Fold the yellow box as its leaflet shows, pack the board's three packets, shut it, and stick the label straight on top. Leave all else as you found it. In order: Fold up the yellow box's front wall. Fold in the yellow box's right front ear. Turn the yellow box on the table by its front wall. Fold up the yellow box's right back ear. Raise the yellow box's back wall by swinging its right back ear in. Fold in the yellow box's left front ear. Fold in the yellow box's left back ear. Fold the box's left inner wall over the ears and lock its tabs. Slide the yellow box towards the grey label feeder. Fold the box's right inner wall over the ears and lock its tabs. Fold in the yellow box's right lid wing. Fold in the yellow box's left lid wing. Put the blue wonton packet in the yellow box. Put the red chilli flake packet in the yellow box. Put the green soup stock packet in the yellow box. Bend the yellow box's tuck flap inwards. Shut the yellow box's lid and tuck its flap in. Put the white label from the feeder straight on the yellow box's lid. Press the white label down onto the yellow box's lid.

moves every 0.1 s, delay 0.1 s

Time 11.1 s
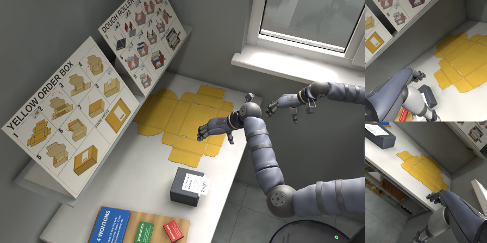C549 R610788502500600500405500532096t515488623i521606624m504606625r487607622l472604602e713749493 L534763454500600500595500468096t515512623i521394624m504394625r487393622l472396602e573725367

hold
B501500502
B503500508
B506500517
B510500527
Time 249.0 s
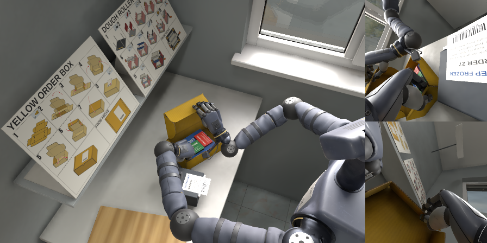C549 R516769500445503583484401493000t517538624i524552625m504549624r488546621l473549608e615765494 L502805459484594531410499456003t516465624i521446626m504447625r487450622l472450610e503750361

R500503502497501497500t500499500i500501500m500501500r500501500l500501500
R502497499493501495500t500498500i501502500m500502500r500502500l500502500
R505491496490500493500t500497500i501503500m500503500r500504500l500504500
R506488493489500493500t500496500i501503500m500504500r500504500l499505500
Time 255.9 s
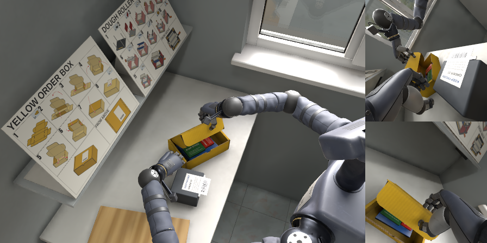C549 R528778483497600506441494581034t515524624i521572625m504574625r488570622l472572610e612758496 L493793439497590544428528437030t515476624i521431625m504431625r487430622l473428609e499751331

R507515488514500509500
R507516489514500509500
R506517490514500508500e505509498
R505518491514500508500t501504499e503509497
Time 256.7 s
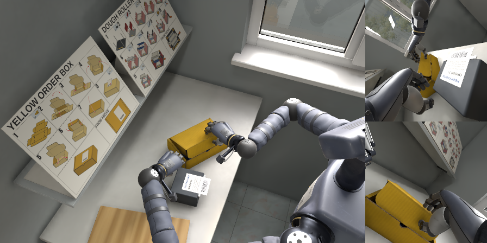C549 R532791476473585546449447568033t515524624i521572625m504572625r488568622l472570610e616767494 L493793439497590544428528437030t515476624i521431625m504431625r487430622l473428609e499751331

R501504498t501503500i499496500
R500501499t501504500
Rt501505500i500495500m500498500r500498500l500499500
Rl500498500
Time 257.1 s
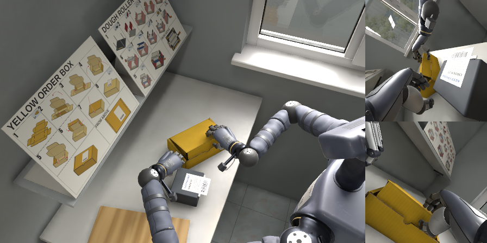C549 R532793475470580551451441564032t515525624i521572626m504572625r488568622l472570610e616769493 L493793439497590544428528437030t515476624i521431625m504431625r487430622l473428609e499751331

Rt501502500i500496499r500497499
Ri500497499
Rt501501499m501500500r500499500
Rt501501500i500498500
Rt501501500
Rm499500500
Rt500501500
R500500502497499498500t500501500i500499500m499500500
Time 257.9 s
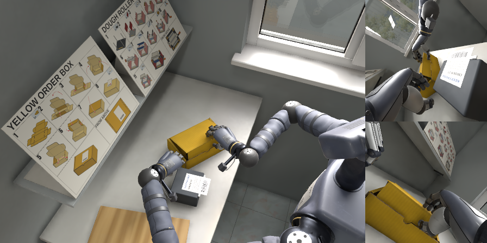C549 R532793475470580551451441564033t516524624i521572626m504571625r488567622l472568610e616769493 L493793439497590544428528437030t515476624i521431625m504431625r487430622l473428609e499751331

R499500504491498494500t500500499i500500499m501500500
R500501505486498492500t500499500i500502500m501502500r500502500l500502500
R501503504485498491500t500497500i500503500m501503500r500504500l500503500
R501505501486499491500t500495500i500505500m500504500r500505500l500505500
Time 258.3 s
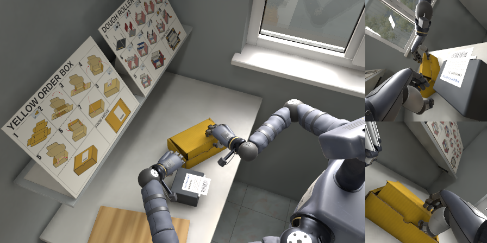C549 R532794476475588541446452569033t515523624i521572625m504572625r488567622l472568610e618768494 L493793439497590544428528437030t515476624i521431625m504431625r487430622l473428609e499751331

R502505498487500492500t500492500i500507500m500507500r500510500l500510500e500496502
R502507497490500494500t500492500i500508500m500509500r500511500l500512500 L500500500
R501509498i500504500m499508500
R501511499499500499500m499506500
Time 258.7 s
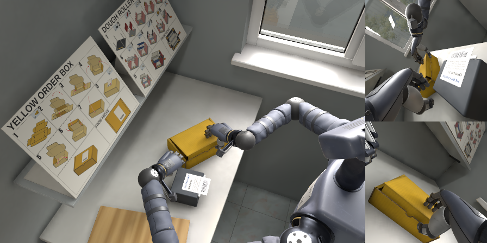C549 R534796475486596523441473576049t515516624i521580625m505579625r488577622l472579610e618767495 L493793439497590544428528437030t515476624i521431625m504431625r487430622l473428609e499751331

R501512499i500499500m499503500
R501509499m500497500
hold
R500502500i500498500m500496500
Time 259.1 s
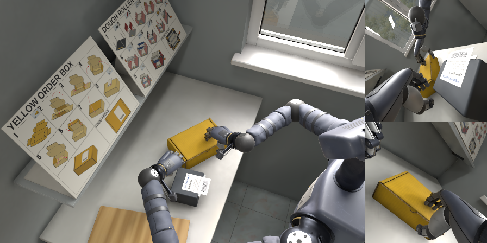C549 R534800474486597522440474576055t515513624i521582625m504584625r488581622l472583610e619769494 L493793439497590544428528437030t515476624i521431625m504431625r487430622l473428609e499751331

hold
Rm500497500
Ri500498500
hold
R500494502i499498500 L504499499501496499500t500497500i500501500m500501500r500502500l500502500
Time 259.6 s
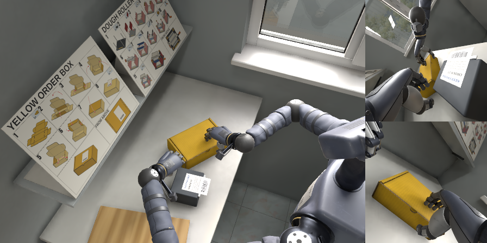C549 R534801474486596522440474576053t515513624i521581625m504582625r488581622l472583610e619769494 L493793439497590544428528437030t515476624i521431625m504431625r487430622l473428609e499751331

R498482505 L511496496502489498500t501492498i500504499m500502499
R497477508499496499500t500505500i500495500m500495500r500495500l500493500 L515494493503484498500t500497500i500501500m500501500
R499482511499490498500l500491500 L517493492504483498500t501494499i500503500m500502500r500501500
R500489515498485497500t500505500i501495500m500495500r500495499l500497499 L517493492504483498500t500501500i500499500m500500501
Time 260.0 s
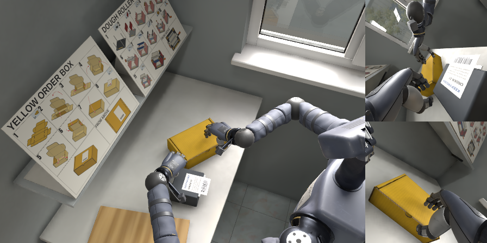C549 R533795476487597521438475575050t515514624i520578625m504579625r488580622l472581610e619766496 L496792438492589545438531428023t515470623i521433625m504432625r487432622l473430609e499750324

R500494517498483496500t500504500i500496500m500496500r500495499l500497499e523483513 L516494494504483498500t500503500
R500495517498485497500t500504500r500496500 L515495495503484498500i500499500
R500496513498487497500t500501500i500499500m501500500 L513496495503487497500t500503501
R500496511499489498500t500506499i500496499m500498500 L513496495503490497500
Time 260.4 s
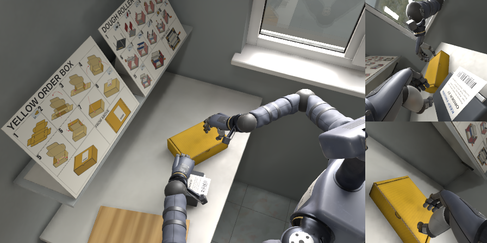C549 R533791483488598516421481559038t515520624i521573625m504573625r488573621l472575609e628759501 L503789435483587547460537416025t515472624i521433625m504432626r487432622l473430609e500741315

R500496511499489498500t500502500i500499500m500499500 L514497495502489498500
R500496514498486497500t500507499i500496500m500498500 L514497494503485498500
R500495517498484496500t499499500i500502500m500500501 L514497494504483498500
R501494518498483496500 L514497494504482498500
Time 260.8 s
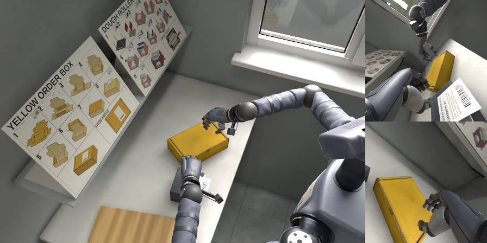C549 R533790488490599511411486543032t516524624i521570625m504572625r488572622l472574609e635756503 L509787433477585547477542412026t515474624i521433625m504432626r487432622l473430609e502748310

R501495517498483496500i500502500m500501500 L515497494504482498500
R500495517498483496500 L516498494504482498500
R500495517498483496500 L516499495504483498500
R500495517498483497500 L516500495504483498500
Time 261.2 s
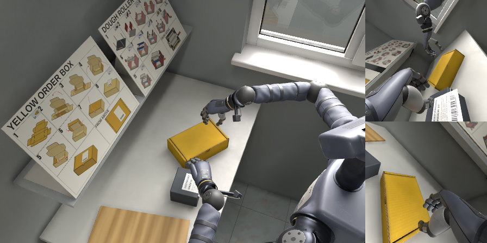C549 R533788495493600507403492521034t515523624i521572625m504572626r488572622l472574609e638751505 L515786430469584545499547412026t515474624i521433625m504432626r487432622l473430609e507764310

R499495517498483497500 L516500494504483498500e508526517
R500495517498483496500 L516501494504483498500e509526521
R500496514498486496500 L516501495504483498500e512528525
R500498507499493498500 L516501495503483498500e515528528
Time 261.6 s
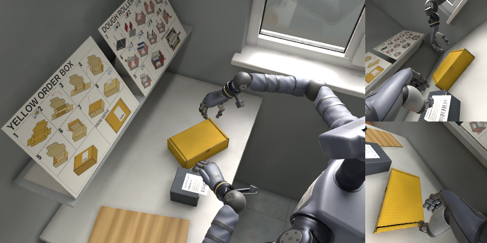C549 R533785503498600502400499492035t515522624i521571625m504572625r488572622l472574609e636749505 L523786427460582541527553420026t515474624i521433625m504432626r487432622l473430609e511776317

R500499501500498500500 L516501494503483498500e518528531
L516501494503482498500e519527532
L517501494503482498500e520524534
L517502495503483498500e524524533
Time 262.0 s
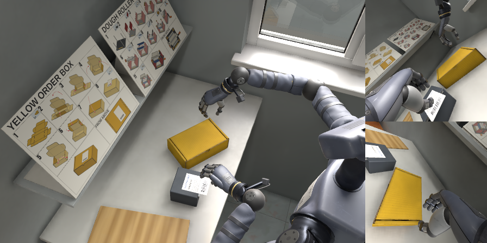C549 R533785505500600500401500486035t515522624i521571625m504572625r488572622l472574609e635748505 L528786424454581535546556431026t515474624i521433625m504432626r487432622l473430609e518788330

L516502495503483498500e531527530
R500500500 L516501495503483498500e537527527
L516501495503483498500e543527523
L515501495503483498500e553529518
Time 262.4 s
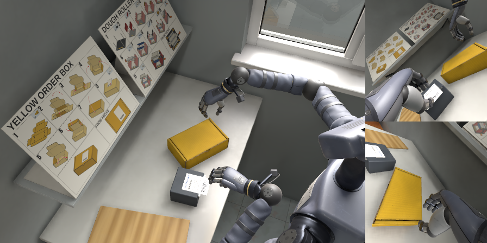C549 R533785505500600501401500486035t515522624i521571625m504572625r488572622l472574609e635748505 L536787421448582525567557452026t515474624i521433625m504432626r487432622l473430609e532799343

L513502495503483498500e557526513
L509503496503484498500e551519509
L502507498503487500500e539513501
L490514502503493504500e525510484
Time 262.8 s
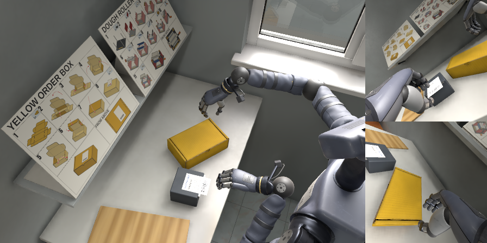C549 R533785505500600501401500486035t515522624i521571625m504572625r488572622l472574609e635748505 L542787419446583516578556474026t515474624i521433625m504432626r487432622l473430609e555810349

L485517503502498506500e514507477
L491510501501500504500e505503485
L497503500e500501495
L500500501
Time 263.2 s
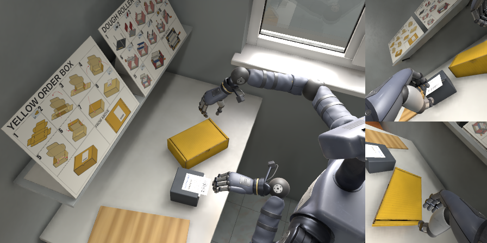C549 R533785505500600501401500486035t515522624i521571625m504572625r488572622l472574609e635748505 L538793419440579514577561481026t515474624i521433625m504432626r487432622l473430609e562813343

hold
hold
hold
R500499499
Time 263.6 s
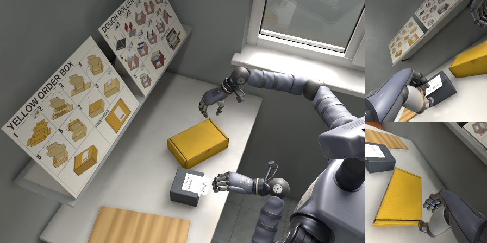C549 R533785505500600501401500486035t515522624i521571625m504572625r488572622l472574609e635748505 L538793420440579515576562480026t515474624i521433625m504432626r487432622l473430609e562813343

R501498498 L500499499
R501498498
hold
hold
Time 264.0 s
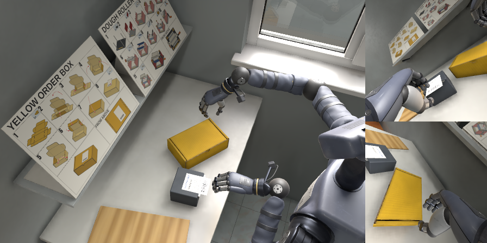C549 R534784504500600501401500486035t515522624i521571625m504572625r488572622l472574609e635748505 L538793419440579515576562480026t515474624i521433625m504432626r487432622l473430609e562813343

hold
L500504500502500507500
L499507500504501514500
L498509499505501516500
L498509499505501516500
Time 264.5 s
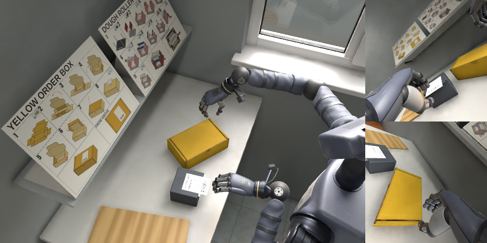C549 R534784504500600501401500486035t515522624i521571625m504572625r488572622l472574609e635748505 L537794420432572517569570482026t515474624i521433625m504432626r487432622l473430609e560813339

L497509500504501517500e495499484
L497508501504501516500e501500485
L495507501504501512500
L493505501503500508500
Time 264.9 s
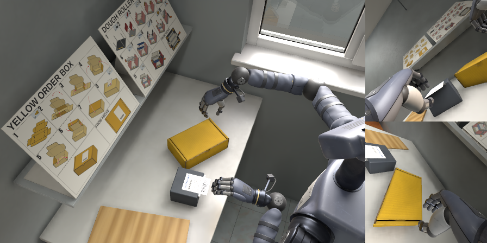C549 R533784504500600501401500486035t515522624i521571625m504572625r488572622l472574609e635748505 L535797420417551522549586486026t515474624i521433625m504432626r487432622l473430609e558813332

R500500500 L489503502501500505500
L487501504
L486500504
L487500503
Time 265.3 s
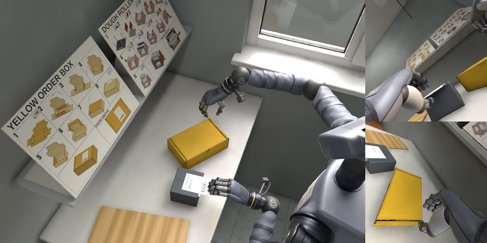C549 R533784504500600501401500486035t515522624i521571625m504572625r488572622l472574609e635748505 L531798421413543524542590488026t515474624i521433625m504432626r487432622l473430609e555812331

L493500502
L498500500
hold
Lt500495500i500503501m500505500r500504500l500504500
Li500504501m500506500r500505500l500505500
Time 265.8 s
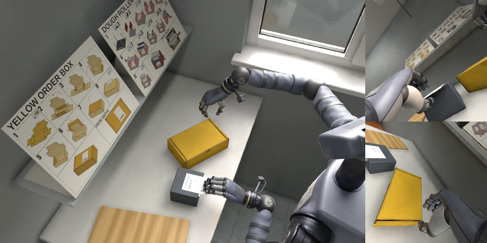C549 R534784504500600501401500486035t515522624i521571625m504572625r488572622l472574609e635748505 L527798422413543524542590488026t515474624i521433625m504432626r487432622l473430609e554811331

Lt500495500i500505500m500506500r500505500
Lt500495500i500507500m500506500r500505500l500505500
Lt500495500i500507500m500506500r500505500l500504500
Lt500495500i500507500m500506500r500505500l500504500
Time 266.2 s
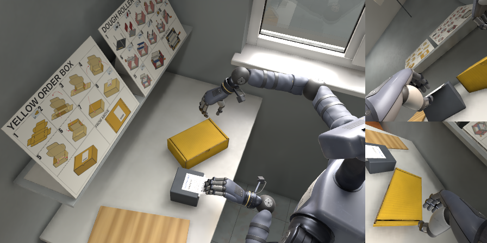C549 R534784504500600501401500486035t515522624i521571625m504572625r488572622l472574609e635748505 L527798422413543524542590488016t515469625i521437626m504438626r487437622l473435609e554811331

Lt500495500i500508499m500506499r500505500l500504500
Lt500495500i500507499m500506499r500505500l500504500
Lt500495500r500505500l500504500
Li500501500r500505500l500505500
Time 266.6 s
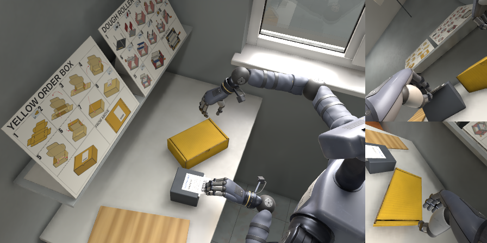C549 R534784504500600501401500486035t515522624i521571625m504572625r488572622l472574609e635748505 L527798422413543524542590488000t515462625i521447626m504447625r487444622l473441609e554811331

L500499500t500495498i500502499m500500499r500507500l500509500
L500497500t500491496i499505498m501502499
L499495500t501488495i499507497m501503498r501502499
L500494500r501503498
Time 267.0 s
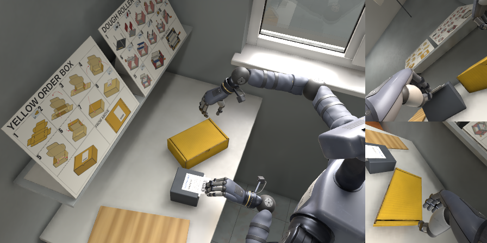C549 R534784504500600501401500486035t515522624i521571625m504572625r488572622l472574609e635748505 L527798422413543524542590488000t515461625i521448625m504448625r487450623l472449609e554811331

L500494500
L501491500m500503499r500501500
L501488500
L501483499t501490497
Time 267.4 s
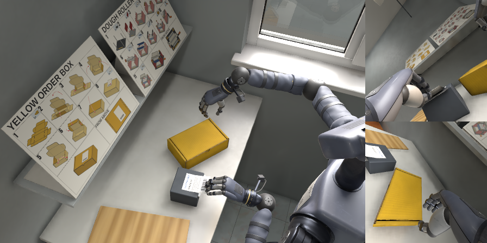C549 R533784504500600501401500486035t515522624i521571625m504572625r488572622l472574609e635748505 L527795422413544524542590488000t515460624i521449625m504448625r488452621l473451609e553811332

L500477499
L500475500e496499510
L500475501e496498511
L500475500e498498511
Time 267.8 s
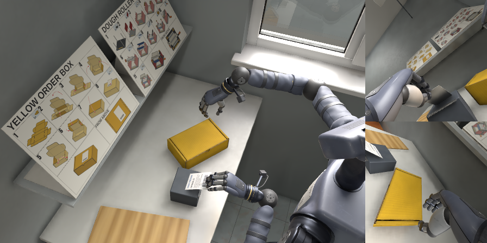C549 R534784504500600501401500486035t515522624i521571625m504572625r488572622l472574609e635748505 L527785422413544524542590488000t515459624i521448625m504448625r488452622l473451609e552811334

L500476499e498499511
L500486499e499499507
L500496500
hold
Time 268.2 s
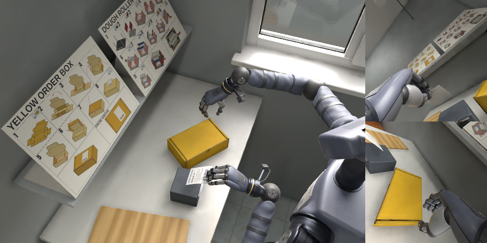C549 R534784504500600501401500486035t515522624i521571625m504572625r488572622l472574609e635748505 L527776422413544524542590488000t515459624i521448625m504448625r488452622l473451609e552811338

hold
L500500519500507500500
L500501539500514500500
L499501545500517500500
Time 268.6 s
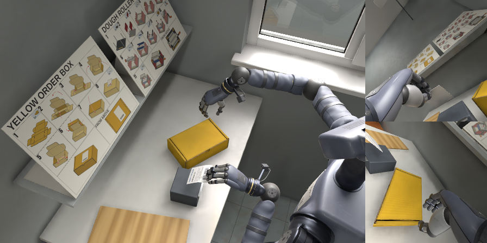C549 R534784504500600501401500486035t515522624i521571625m504572625r488572622l472574609e635748505 L527776425414544527541590486000t515459624i521448625m504448625r488452622l473451609e551810339

L499501545500518500500e482491513
L500501545500518500500e481489514
L500501545500518499500e482489514
L499501545500518499500e482488515
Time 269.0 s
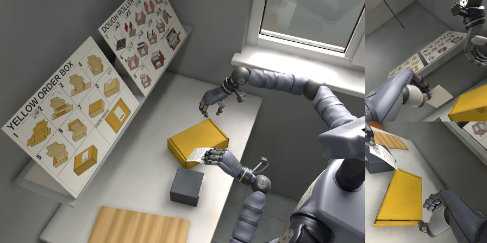C549 R534784504500600501401500486035t515522624i521571625m504572625r488572622l472574609e635748505 L527777443422543546537590477000t515459624i521448625m504448625r488452622l473451609e544807346

L499501545501518500500e482487515
L499501545501518500500e483485516
L499501544500517500500e484484517
L498505537500514500500
